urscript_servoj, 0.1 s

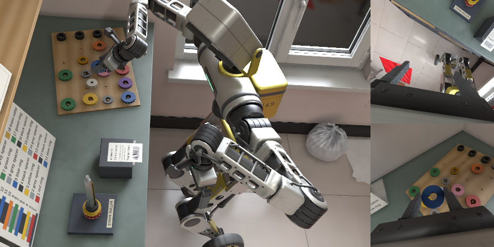R joints 89 60 -88 135 -132 107 105, 425 -287 167, 56 -43 -71, -61 -79 1, 55. L joints 12 105 23 126 124 -109 43, 260 337 286, 0 0 -100, 0 -100 0, 110. Torso joints 354. Base. Camera 552 880 1323, -24 -57 -78, -96 28 9
servoj([1.5612, 1.0456, -1.5298, 2.3606, -2.2999, 1.8734, 1.8394]) # right
rq_move(128) # right
servoj([0.2105, 1.8265, 0.4076, 2.1912, 2.1637, -1.8938, 0.7477]) # left
rq_move(0) # left
set_torso([0.354])
set_base([0.000, 0.000, 0.0000])

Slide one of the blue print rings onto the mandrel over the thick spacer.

servoj([1.5882, 0.9516, -1.4929, 2.3245, -2.2756, 1.8189, 1.7364]) # right
rq_move(151) # right
servoj([0.2103, 1.8256, 0.4072, 2.1909, 2.1632, -1.8939, 0.7474]) # left
